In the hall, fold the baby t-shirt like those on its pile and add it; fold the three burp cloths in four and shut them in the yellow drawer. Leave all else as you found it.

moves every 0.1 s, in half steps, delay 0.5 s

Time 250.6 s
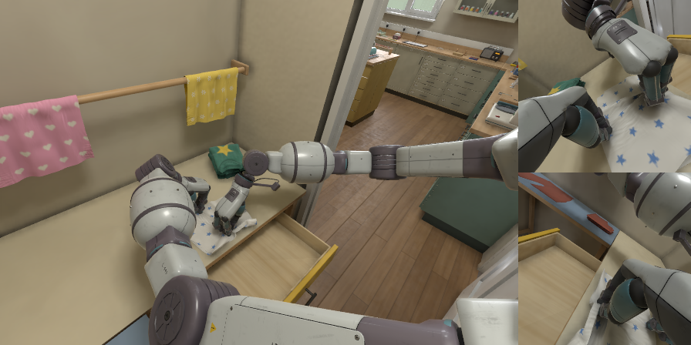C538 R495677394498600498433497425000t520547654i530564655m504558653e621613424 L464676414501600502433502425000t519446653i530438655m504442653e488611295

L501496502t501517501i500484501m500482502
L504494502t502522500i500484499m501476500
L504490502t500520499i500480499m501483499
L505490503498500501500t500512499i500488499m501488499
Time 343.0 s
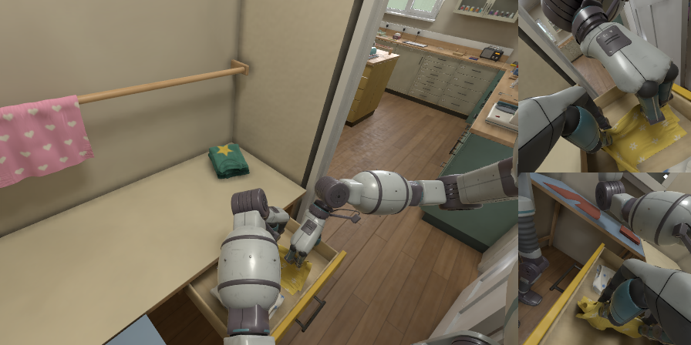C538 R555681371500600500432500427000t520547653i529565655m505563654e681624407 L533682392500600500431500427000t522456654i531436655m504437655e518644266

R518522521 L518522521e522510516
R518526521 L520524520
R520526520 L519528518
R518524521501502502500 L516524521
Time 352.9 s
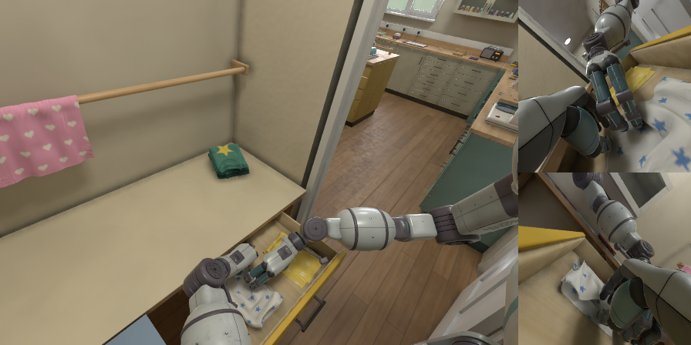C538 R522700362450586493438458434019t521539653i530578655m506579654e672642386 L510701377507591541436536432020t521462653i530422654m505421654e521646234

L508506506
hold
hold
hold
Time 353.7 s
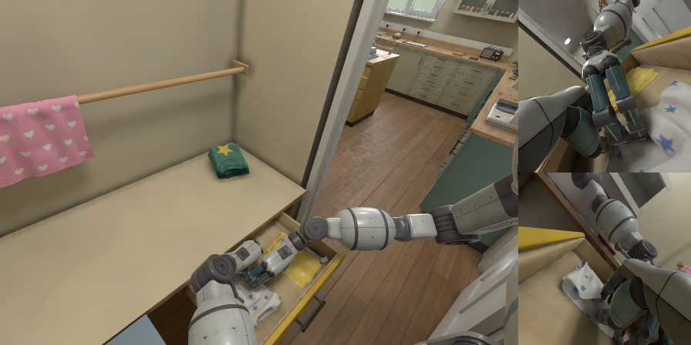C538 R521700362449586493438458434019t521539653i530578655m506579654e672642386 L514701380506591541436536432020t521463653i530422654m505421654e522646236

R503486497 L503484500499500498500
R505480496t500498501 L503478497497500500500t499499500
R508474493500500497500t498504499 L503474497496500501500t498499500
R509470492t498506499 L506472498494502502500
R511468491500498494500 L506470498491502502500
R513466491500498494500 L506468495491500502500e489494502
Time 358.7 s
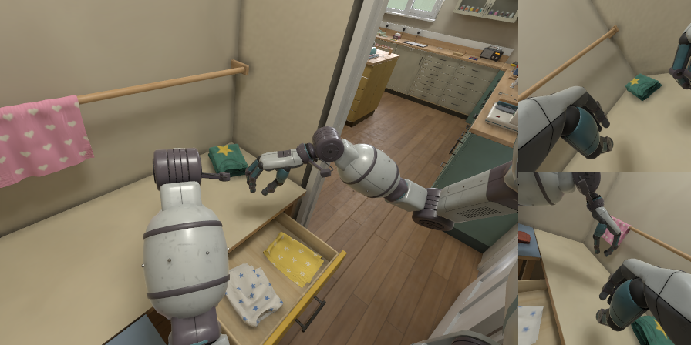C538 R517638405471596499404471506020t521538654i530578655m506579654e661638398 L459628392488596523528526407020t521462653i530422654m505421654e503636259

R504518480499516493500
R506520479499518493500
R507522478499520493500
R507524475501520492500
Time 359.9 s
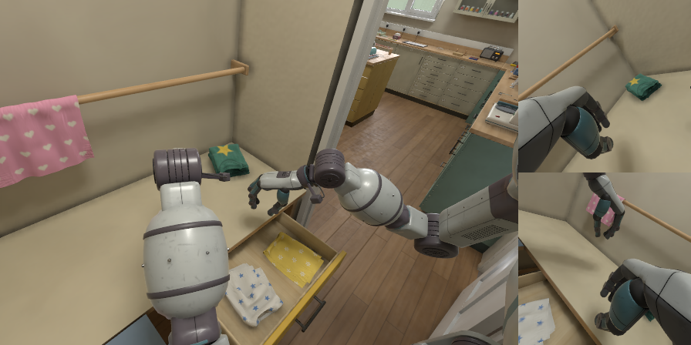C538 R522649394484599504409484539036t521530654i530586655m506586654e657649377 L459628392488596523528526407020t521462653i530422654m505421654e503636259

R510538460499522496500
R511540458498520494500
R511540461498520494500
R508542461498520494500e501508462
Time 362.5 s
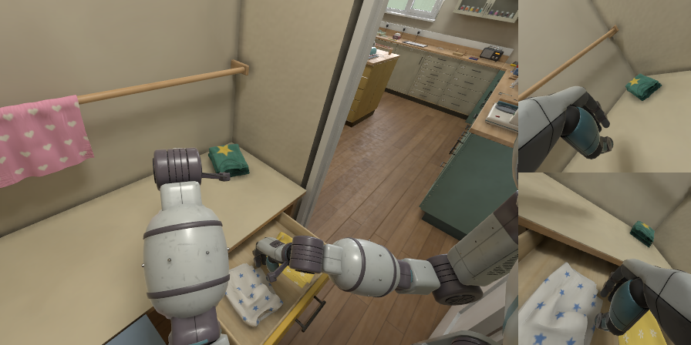C538 R528694369500600499452501588036t521530654i530586655m506586654e655657347 L459628392488596523528526407020t521462653i530422654m505421654e503636260

R501516502
R501518502
R501520502
R500518500
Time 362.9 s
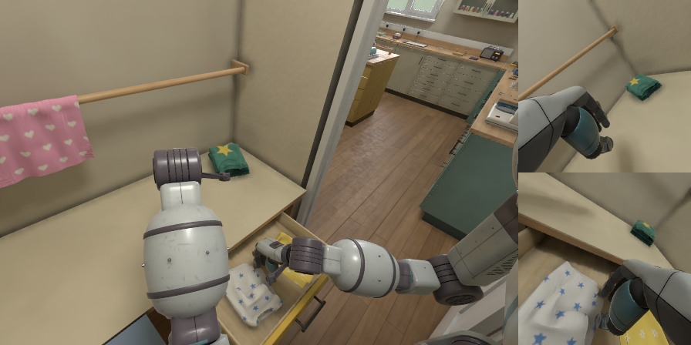C538 R528696370500600499452501588036t521530654i530586655m506586654e656657347 L459628392488596523528526407020t521462653i530422654m505421654e503635260

R502516499e502500506
R502512499
R501508502
R501506502
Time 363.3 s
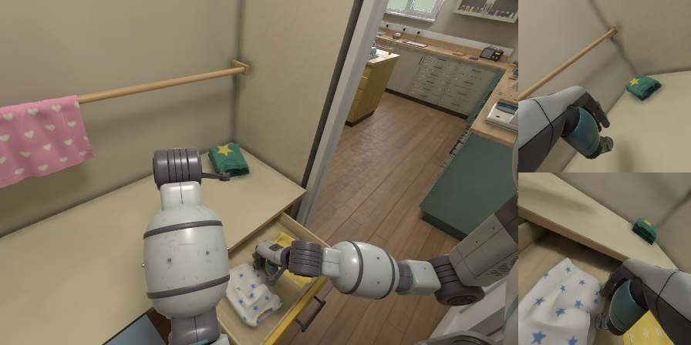C538 R528700370500600499452501588036t521530654i530586655m506586654e656657347 L459628392488596523528526407020t521462653i530422654m505421654e503635260

hold
hold
Rt500506500i500497500m500497500
Rt500507500i500495500m500495500
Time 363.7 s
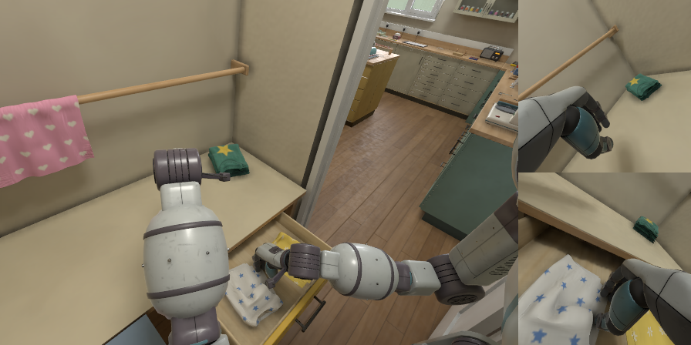C538 R529702370500600499452500588036t521530654i530586655m506586654e657657347 L459628392488596523528526407020t521462653i530422654m505421654e503636260

Rm500495500
Rt500506499i500495500m500495500
Rt500506499i500495500m500495500
Ri500495500m500495500
Rt500504500i500495500m500495500
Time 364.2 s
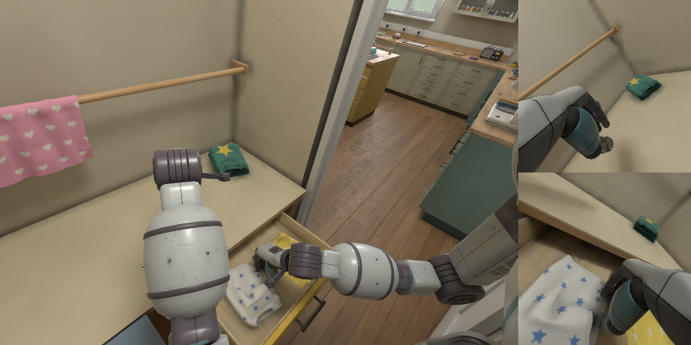C538 R529702370500600499452501588031t521532654i530584655m506583654e657657347 L459628392488596523528526407020t521462653i530422654m505421654e503636260

Rt500503500i500495500m500495500
Rt500503500i500495500m500495500
Rt500504500i500494500m500495500
Rt500504500i500494500m500495500
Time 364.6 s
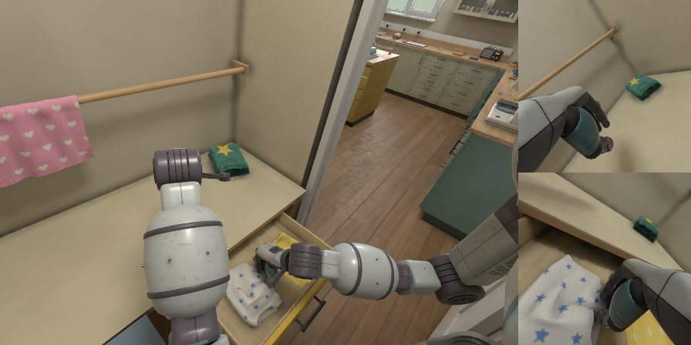C538 R529702370500600499452500588019t521538653i530578655m506577654e657657348 L459628392488596523528526407020t521462653i530422654m505421654e503636260

Rt500504500i500493499m500495500
Rt500504500i500493499m500495500
Rt500504500i500494500m500495500
Rt500505500i500495500m500495500
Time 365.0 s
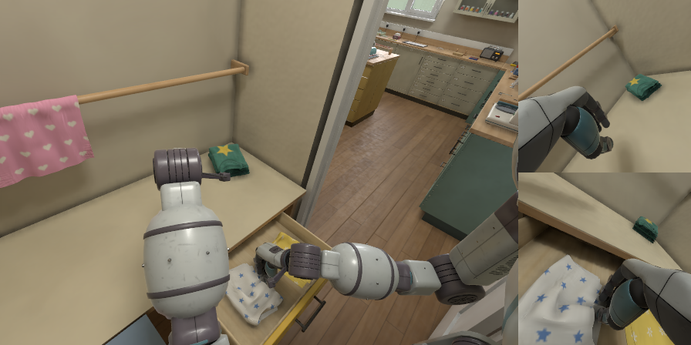C538 R529702370500600500452500588010t521542653i530573655m506571655e657657347 L459628392488596523528526407020t521462653i530422654m505421654e503636260

Rt500505500i500494499m500496500
Ri500498499
Rt501516495i499488496m500495498
Rt503530488i498478491m501491495
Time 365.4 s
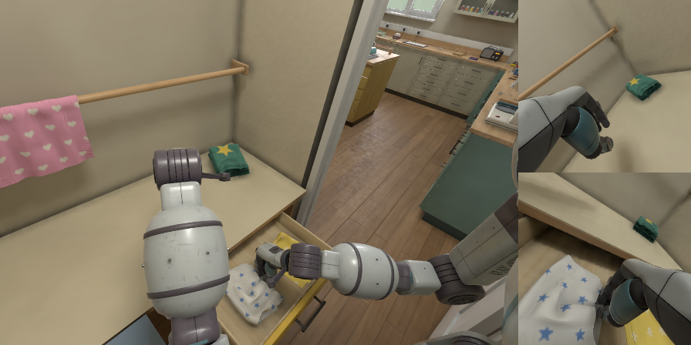C538 R529702370500600500452500588000t522546653i530567655m506565655e657657347 L459628392488596523528526407020t521462653i530422654m505421654e503636260

Rt505540481i498470486m501488493
Ri497471486
Rt506533483
Rt506533483
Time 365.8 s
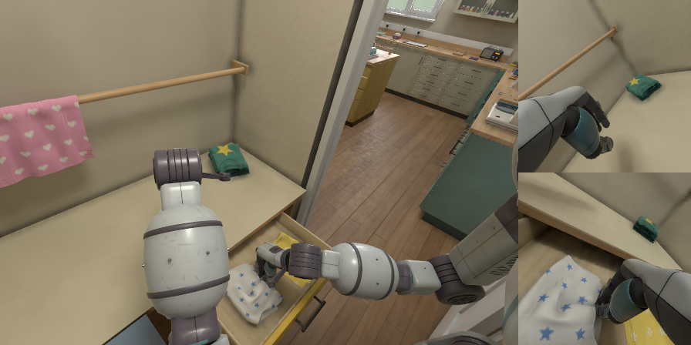C538 R529702370500600499452500588000t522548654i530566656m506560654e657657348 L459628392488596523528526407020t521462653i530422654m505421654e503636260

hold
hold
hold
hold
hold
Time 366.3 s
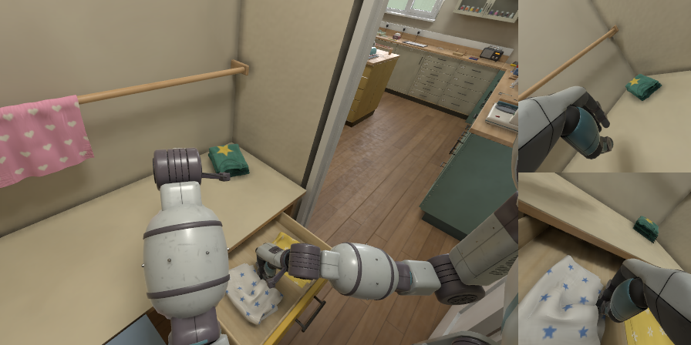C538 R529702370500600499452500588000t519554652i530561654m506559654e657657347 L459628392488596523528526407020t521462653i530422654m505421654e503636260

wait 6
R500500500
R500494500
R498486501
R497480503
R498476501
R498474501
R498476501
R498478501
R498482501t502498501i499501500m500505501
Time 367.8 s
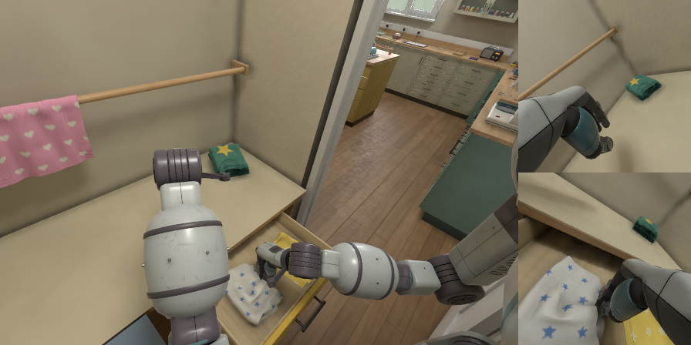C538 R529700370500600499452500588000t519554652i530561655m506559654e657657348 L459628392488596523528526407020t521462653i530422654m505421654e503636260

R497486500
Rt502502500i499498499m500503500
Rt503511496i499491496m500498498
Rt503509497i500492497m500498499
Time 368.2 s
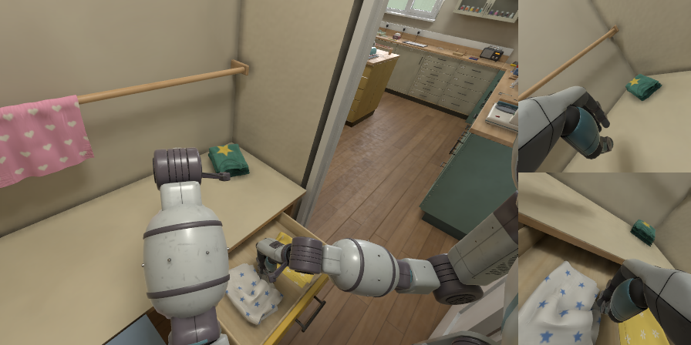C538 R528695370500600499452501588000t519554652i530561655m506559654e656657348 L459628392488596523528526407020t521462653i530422654m505421654e503636260

Rt502506497i500494497m500499499
Rt502502498i500496498m500501500
Rt501498500i500499500m500502501
Rt501498500
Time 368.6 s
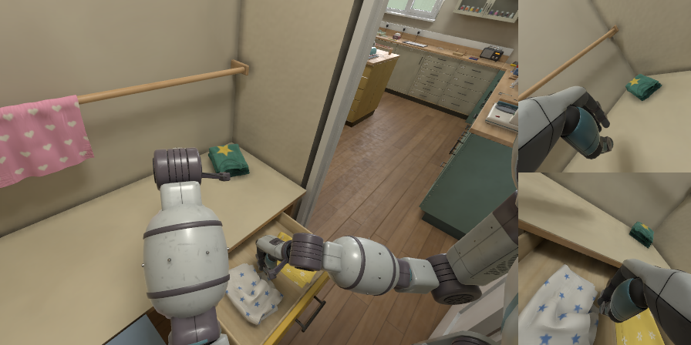C538 R528693370500600499452501588000t520554652i530564655m506562653e655657348 L459628392488596523528526407020t521462653i530422654m505421654e503636260

Rt501494502i501506502m500500499
Rt500480504i499523504m501490486
Rt497456504i497547502m502485463
Rt500447500i495554497m502490453
Rt503460498i494535496m501502458
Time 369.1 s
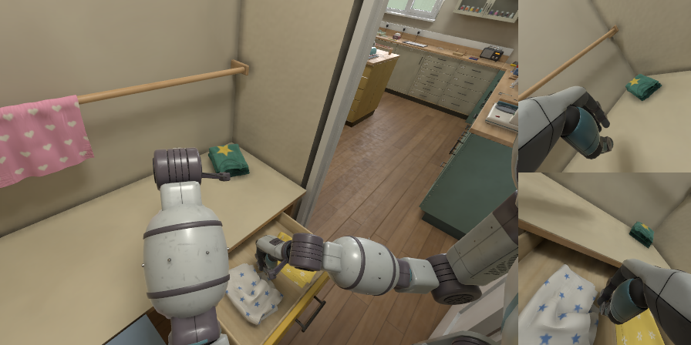C538 R528693370500600499452501588000t520552652i531565655m506563654e655657348 L459628392488596523528526407020t521462653i530422654m505421654e503636260

Rt503474495i494521494
hold
Rm500501497
Rt500501500i499500500
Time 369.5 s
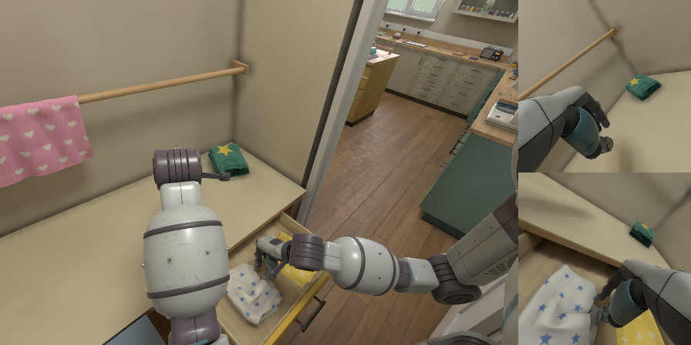C538 R528693370500600499452501588032t518521657i529599659m508549627e655657348 L459628392488596523528526407020t521462653i530422654m505421654e503636260

Rt501509501i499496500
Rt500512501i499493500
R502502499500498500500t500512501i499490500
R503502497t500511500i500490499
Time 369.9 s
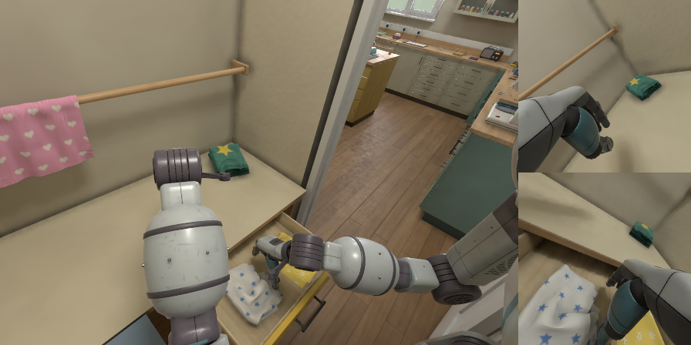C538 R528693370500600499452501588082t521487652i523624654m508554595e655657348 L459628392488596523528526407020t521462653i530422654m505421654e503636260

R503502497500496500500t500511500i500490500
R502502496500496500500t500511500i500490500
R502502496500496500500t500511500i500490500
R502502496500496500500t500511500i500489500
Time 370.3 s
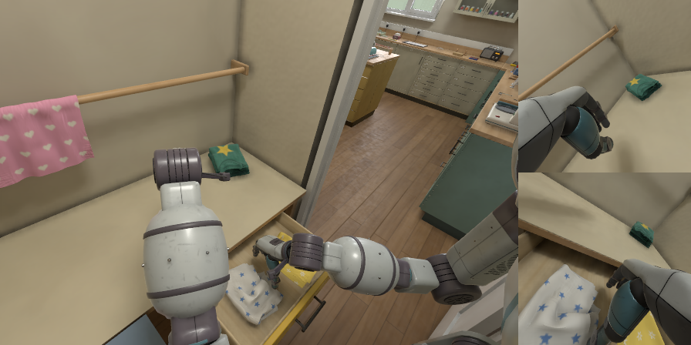C538 R528693370500600499452501588069t522497653i522618655m508554593e655657348 L459628392488596523528526407020t521462653i530422654m505421654e503636260

R502502496501496502500t500510500i500489500
R503502495501496502500t500510500i501489500
R503502495500496500500t500509500i501489500
R502502496500496500500t500509500i500495500
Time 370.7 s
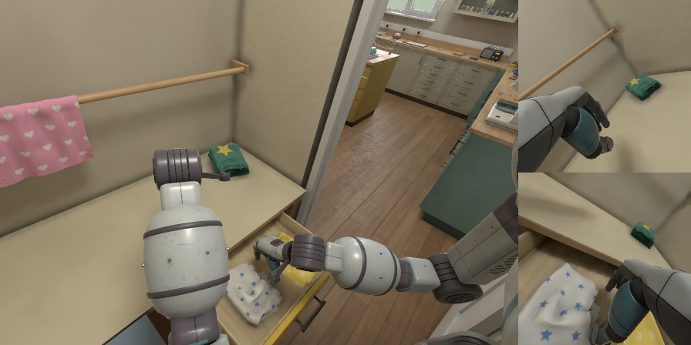C538 R529693370500600500450501586049t522510653i522605655m508554593e656657348 L459628392488596523528526407020t521462653i530422654m505421654e503636260

R502502496t500508500i500495500
R503502497500498500500t500502499i500495499m500500499e505498509
R503502497500496500500t501514497i502481496m500500496
Rt500501500i500499500m501500500
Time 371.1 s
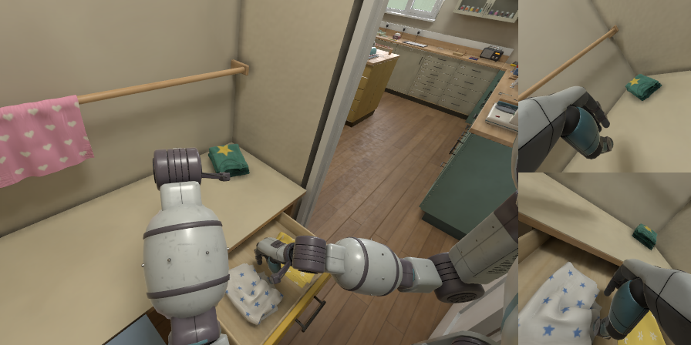C538 R529694369500600500447500585030t522523653i522591655m508554593e658657349 L459628392488596523528526407020t521462653i530422654m505421654e503636260

Rt500505499i500497499m501500500
R499500498t500495502i499509502m500500502
hold
hold
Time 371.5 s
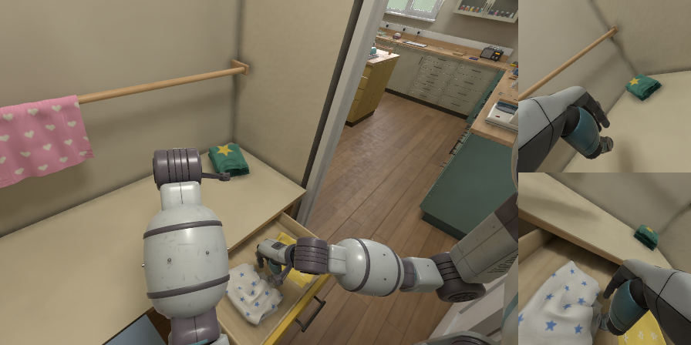C538 R530694368500600500445500584018t521531653i523584654m508554593e659657350 L459628392488596523528526407020t521462653i530422654m505421654e503636260

Rt500499500
hold
hold
hold
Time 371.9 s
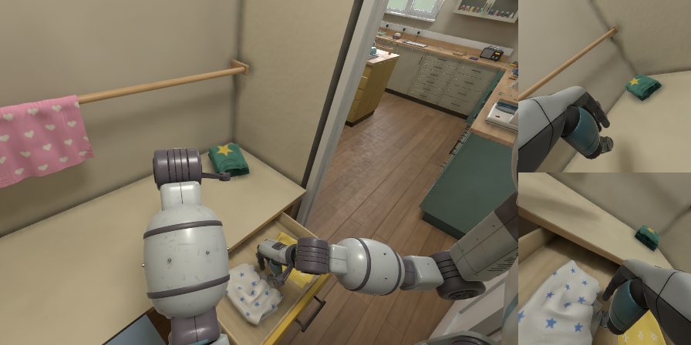C538 R530694368500600500444500583013t522534653i523581654m509554592e659657350 L459628392488596523528526407020t521462653i530422654m505421654e503636260

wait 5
R500502500
R500506500500498500500
R502510499501496502500
R502514499501496502500
R503518500501496502500
R503518500501494502500
R503518497
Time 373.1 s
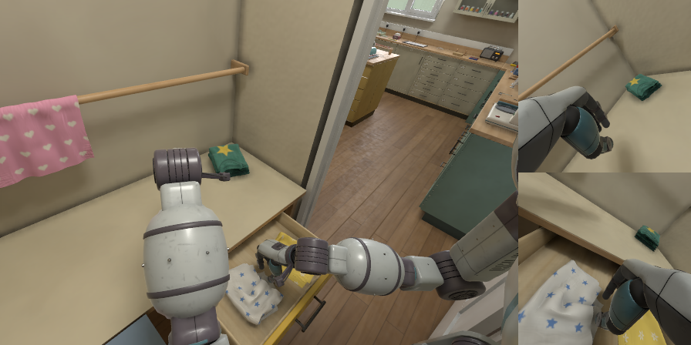C538 R529695368500600500444500583017t522532653i523584655m509554593e659657350 L459628392488596523528526407020t521462653i530422654m505421654e503636260

R502518499500496500500
R502518499500494500500
R502516499501494502500
R502512499
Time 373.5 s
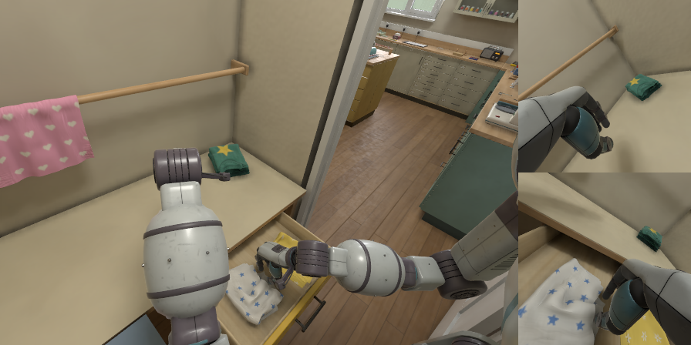C538 R530698368499600501442498581017t522532653i523584655m509554593e661656351 L459628392488596523528526407020t521462653i530422654m505421654e503636260

R502508499501498502500
hold
hold
Rt499499500
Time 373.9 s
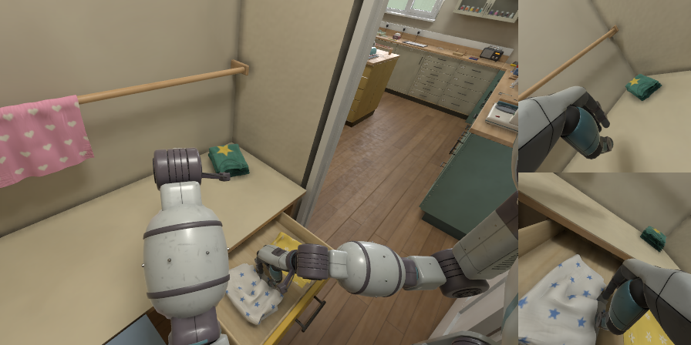C538 R530701367499600502438498579017t522532653i523584655m509554593e663656352 L459628392488596523528526407020t521462653i530422654m505421654e503636260

hold
R500506500502500499500t500501500i500499500
Rt500504500i500495500
hold
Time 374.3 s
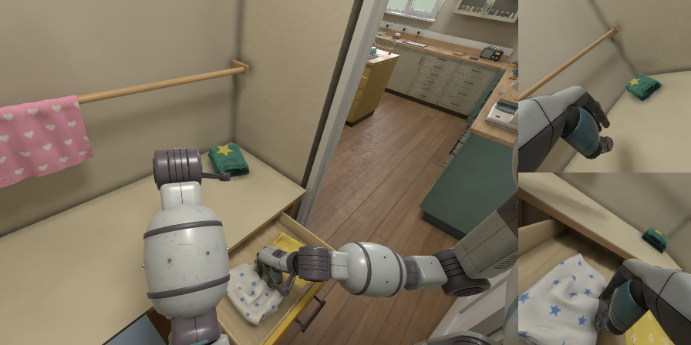C538 R530702367498600502437497578016t522533653i523584655m509554593e663656352 L459628392488596523528526407020t521462653i530422654m505421654e503636260

Ri500495500
Rt500504500i501495500
Rt500504500i501495500
Rt500505500i501495500
Rt500506500i500495500
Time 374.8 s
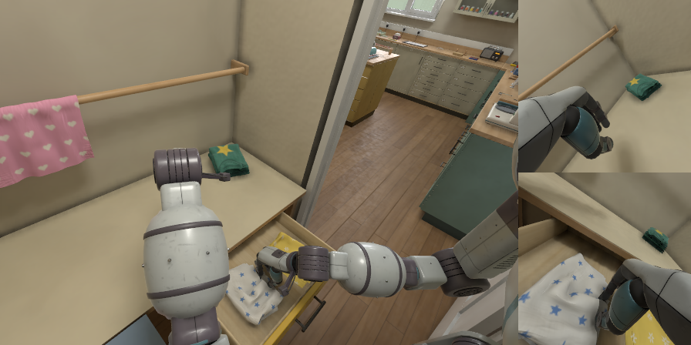C538 R530702367499600502437498578014t522533653i523581655m509554593e663656352 L459628392488596523528526407020t521462653i530422654m505421654e503636260

Rt500507500i500495500
R500508503t500508499i500495500
Rt500508499i501495500
Rt500508499i501494500
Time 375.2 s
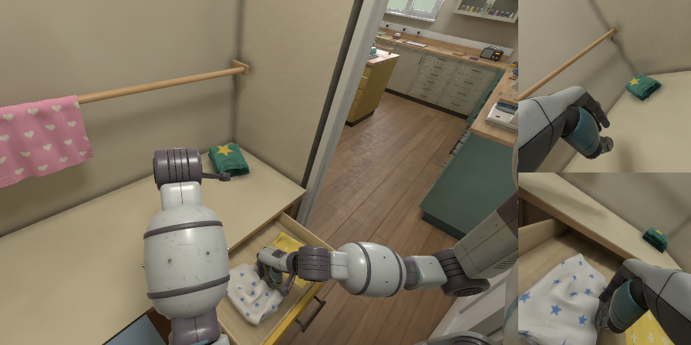C538 R530702367499600502437498578010t521534654i524575655m509554593e663656352 L459628392488596523528526407020t521462653i530422654m505421654e503636260

Rt500508499i501494499
Ri501493499
Rt500507499
Rt500507499
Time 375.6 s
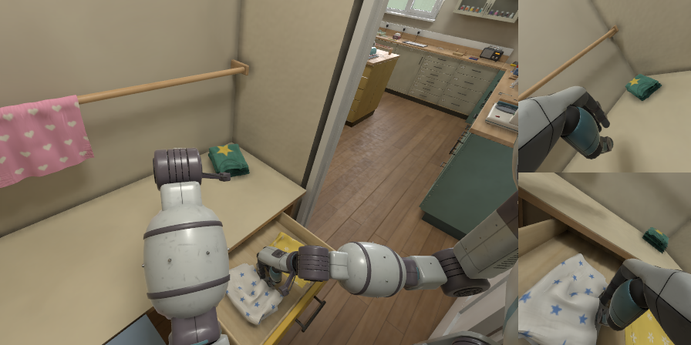C538 R530702367499600502437498578003t521538654i524569655m509554593e663656352 L459628392488596523528526407020t521462653i530422654m505421654e503636260

Rt500508499
Rt500508499
Rt500504499i500501500
Rt501518494i502486495m500500498
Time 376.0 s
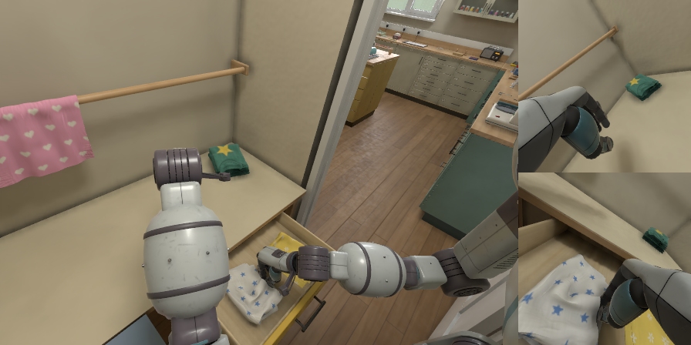C538 R530702367499600502437498578000t521542654i525565655m509554593e663656352 L459628392488596523528526407020t521462653i530422654m505421654e503636260

Rt503531488i505472488m500499496
Rt505541481i507462480
Ri508463480m500500496
Rt505542481i508463480m500500496
Rm500500496
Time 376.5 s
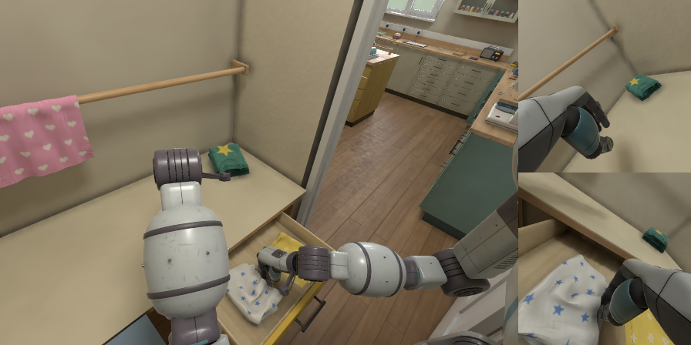C538 R530702367499600502437498578000t521544654i525565655m509554593e663656352 L459628392488596523528526407020t521462653i530422654m505421654e503636260

Rt505542481m500500496
Rm500500496
Rm500500496
Rm500500497
